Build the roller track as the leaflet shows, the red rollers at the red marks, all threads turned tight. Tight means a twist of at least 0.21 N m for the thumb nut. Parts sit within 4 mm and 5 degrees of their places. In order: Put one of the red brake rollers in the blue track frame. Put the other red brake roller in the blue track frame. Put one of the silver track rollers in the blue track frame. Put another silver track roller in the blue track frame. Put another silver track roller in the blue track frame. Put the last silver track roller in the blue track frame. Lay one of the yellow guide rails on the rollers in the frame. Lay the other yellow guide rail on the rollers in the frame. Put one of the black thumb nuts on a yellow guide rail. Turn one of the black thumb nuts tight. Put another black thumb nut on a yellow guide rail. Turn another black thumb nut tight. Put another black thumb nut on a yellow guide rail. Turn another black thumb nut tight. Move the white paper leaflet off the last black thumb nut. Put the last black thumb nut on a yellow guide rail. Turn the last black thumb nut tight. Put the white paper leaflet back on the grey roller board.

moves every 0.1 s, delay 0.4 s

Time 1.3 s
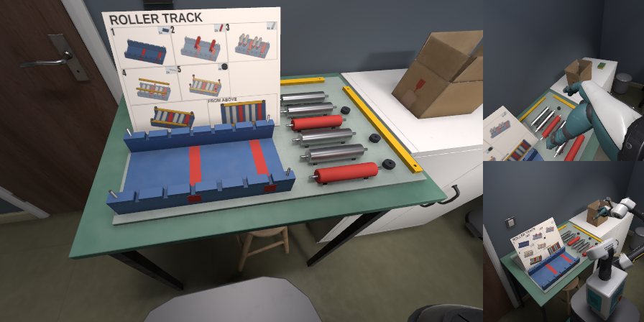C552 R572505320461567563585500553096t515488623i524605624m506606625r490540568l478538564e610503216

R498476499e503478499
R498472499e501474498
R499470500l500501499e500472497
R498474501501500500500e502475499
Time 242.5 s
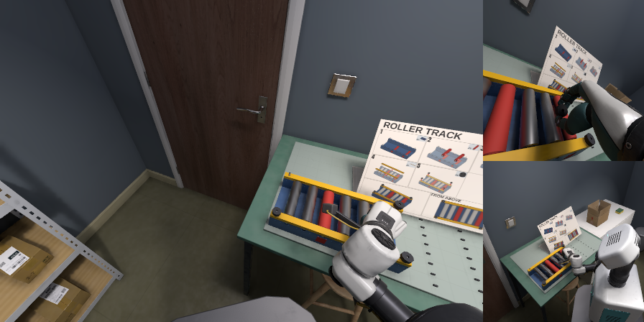C545 R593631323527591532571459557020t515530624i524565625m507566625r490543556l478542551e599612225

R473495529495481503500
R474497529494481503500
R476499528493481503500
R478502527493481502500t500513496
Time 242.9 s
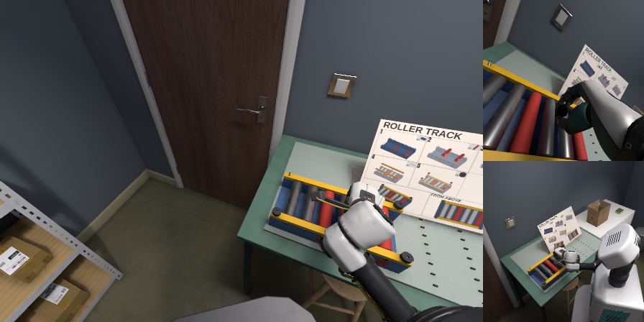C545 R580627336516595526551469580020t515530624i524565625m506565625r490543556l478542551e591621237

R481505526492482501500
R483506524492482501500
R485505523492482501500
R487505521492481500500
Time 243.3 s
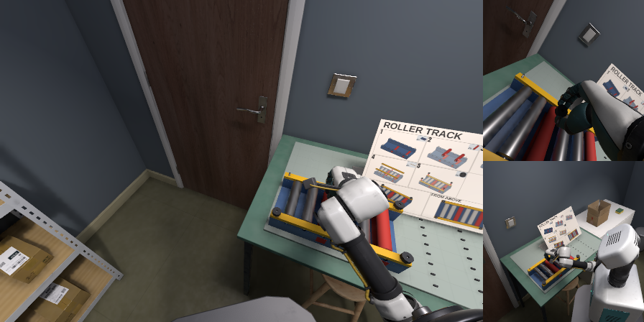C545 R570626347506598521529478593020t515530624i524565625m506565625r490543556l478542551e587624250

R488504519493481499500
R488503517494481499500
R488502516495481499500
R488501516496481500500
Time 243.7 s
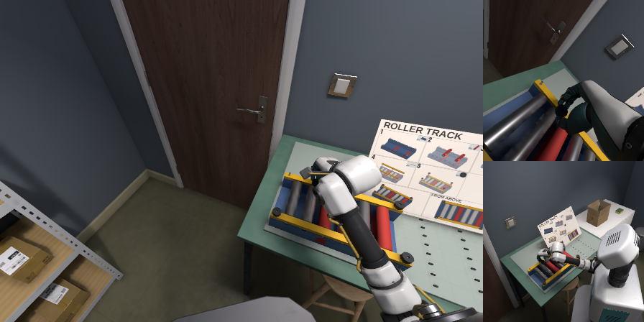C545 R563629357500599510503490599020t515530624i524565625m506565625r490543556l478542551e584624262

R488499515497481500500
R488498513498481500500
R488497512499480500500
R488497512500480500500
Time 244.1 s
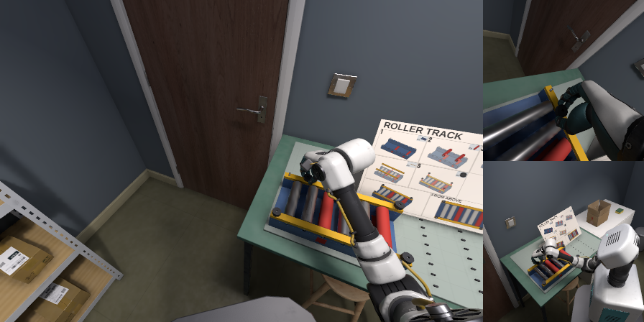C545 R559631364500600500476500597020t515530624i524565625m506565625r490543556l478542551e580622273

R487496511500480500500
R487496511501480501500
R487498510502481501500
R490505507503485501500
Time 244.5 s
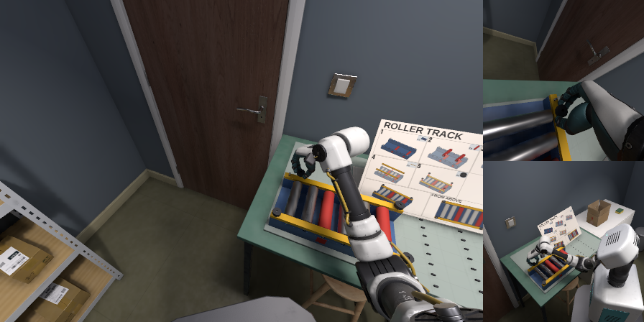C545 R554631370501600497450503587020t515530624i524565625m506565625r490543556l478542551e577619282

R492510504502490501500
R496508501501495501500
R498502500501498500500
hold
